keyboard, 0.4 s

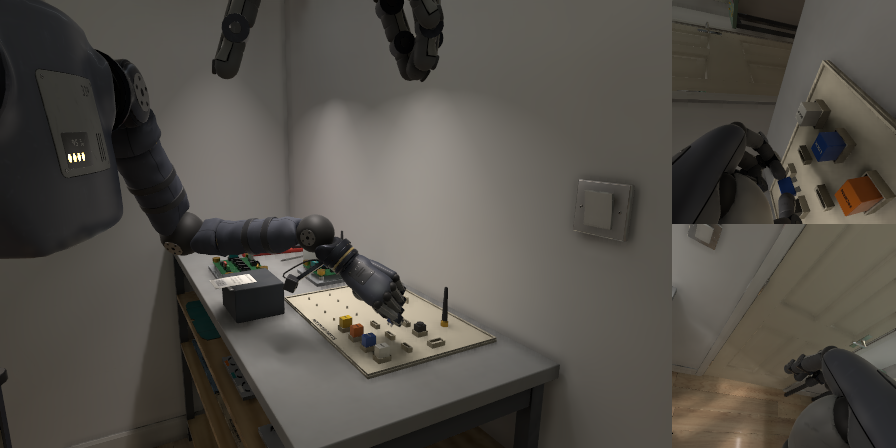R -9 -39 304, 0 100 0, 100 0 6, 96, tips 15 -12 123, 21 106 124, 4 106 125, -13 107 122, -28 104 102. L 109 364 808, 56 77 30, -48 0 88, 7, tips 18 -31 106, 18 -61 107, 7 -45 65, -10 -42 58, -21 -41 53. Base. Camera 414, 0 21 98, 100 0 0

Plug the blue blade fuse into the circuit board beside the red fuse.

L> d21 f10 s27 i7 e1 l13 x4 thumb 1 -1 0
